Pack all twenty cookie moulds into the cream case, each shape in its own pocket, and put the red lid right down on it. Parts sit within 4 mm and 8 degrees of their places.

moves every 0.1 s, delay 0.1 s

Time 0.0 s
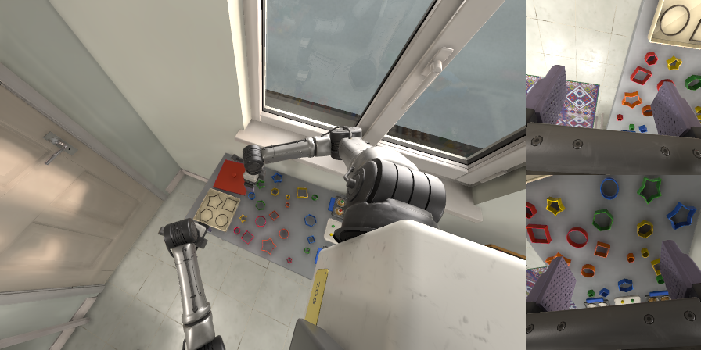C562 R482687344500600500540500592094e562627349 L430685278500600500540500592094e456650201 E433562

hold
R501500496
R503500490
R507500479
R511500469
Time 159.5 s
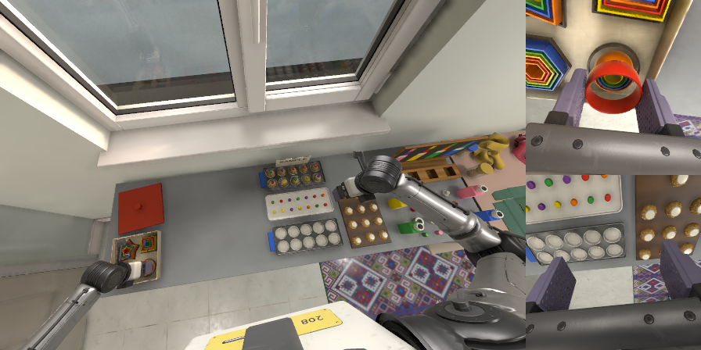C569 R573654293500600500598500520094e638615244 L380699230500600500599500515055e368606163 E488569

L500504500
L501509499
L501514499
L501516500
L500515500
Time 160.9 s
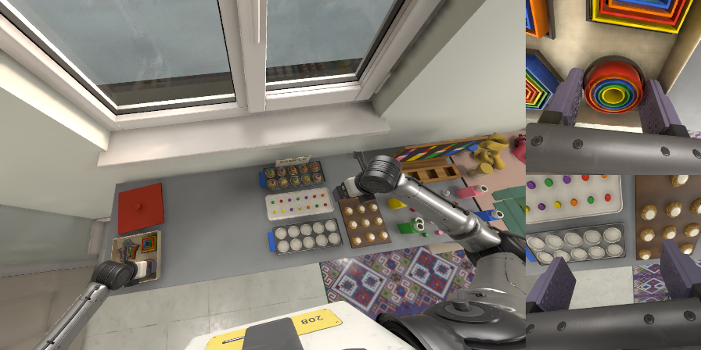C569 R573654293500600500598500520094e638615244 L380707229500600500599500515062e371613163 E488569

L500481502500500500477
L495478511
L491482522500499500500
L487487536500498500500
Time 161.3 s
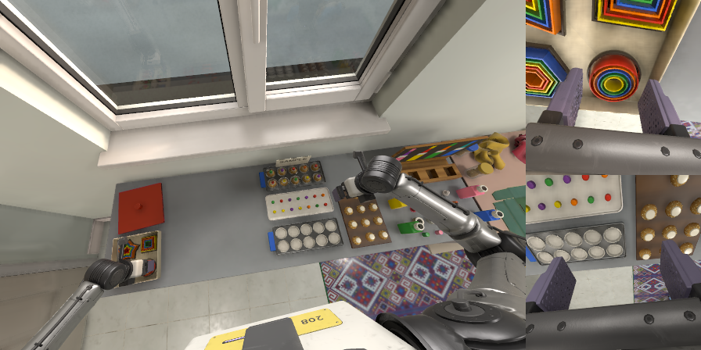C569 R573654293500600500598500520094e638615244 L379701231500600500599500515062e369609164 E488569

L484491546500497500500
L482493552
L481495553500498500500
L481497552500497500500
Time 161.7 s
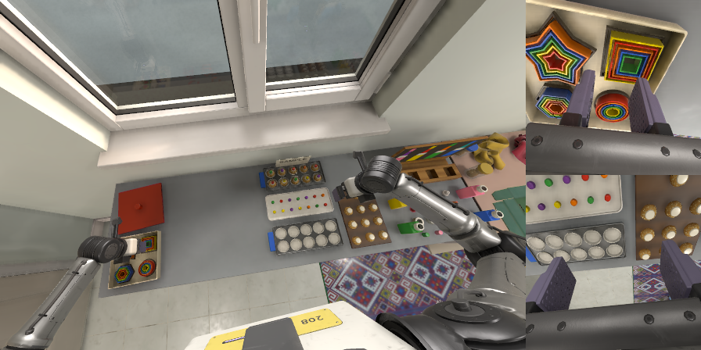C569 R573654293500600500598500520094e638615244 L372696251500600500598500518039e369615174 E488569

L482498552500497500500
L481499552500497500500
L481500553500497501500
L482502551501497501500
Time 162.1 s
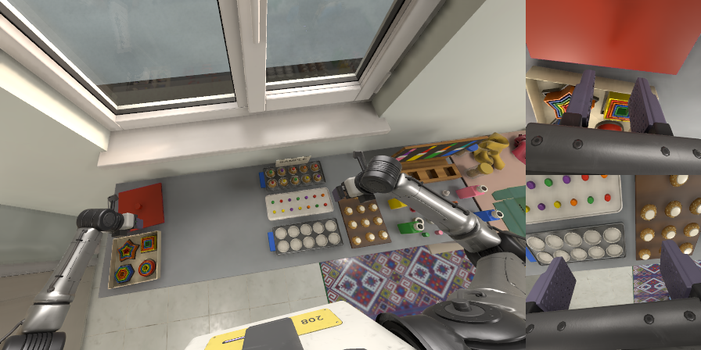C569 R573654293500600500598500520094e638615244 L364695273501600500597500522039e372624193 E488569

L483504547
L487505535500498500500
L491504523
L496504510500499501500
